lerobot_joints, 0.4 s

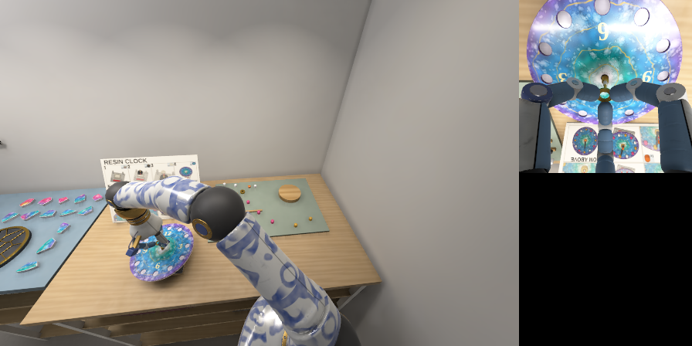R joints -47 44 15 69 -11 69 2, 381 473 113, 0 0 -100, 50 87 0, 14, tips 0 -16 133, 12 7 133, -13 7 133. Torso joints 530. Base. Camera 25 143 705, 77 -8 -64, -10 -99 0
{"j1.pos": -47.2, "j2.pos": 43.9, "j3.pos": 15.4, "j4.pos": 68.7, "j5.pos": -11.5, "j6.pos": 68.6, "j7.pos": 2.3, "grip.pos": 10, "thumb_x.pos": 0.0, "thumb_y.pos": -15.9, "thumb_z.pos": 132.7, "index_x.pos": 12.4, "index_y.pos": 6.9, "index_z.pos": 132.6, "middle_x.pos": -12.5, "middle_y.pos": 6.9, "middle_z.pos": 132.9, "t1.pos": 530.0, "forward.pos": 0.0, "left.pos": 0.0, "turn_left.pos": 0.0}

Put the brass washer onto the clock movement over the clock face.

{"j1.pos": -47.2, "j2.pos": 45.2, "j3.pos": 15.2, "j4.pos": 69.6, "j5.pos": -11.7, "j6.pos": 66.5, "j7.pos": 2.5, "grip.pos": 0, "thumb_x.pos": 0.0, "thumb_y.pos": -12.8, "thumb_z.pos": 130.6, "index_x.pos": 7.3, "index_y.pos": 4.3, "index_z.pos": 129.4, "middle_x.pos": -7.8, "middle_y.pos": 4.4, "middle_z.pos": 129.5, "t1.pos": 529.9, "forward.pos": 0.1, "left.pos": 0.0, "turn_left.pos": 0.0}
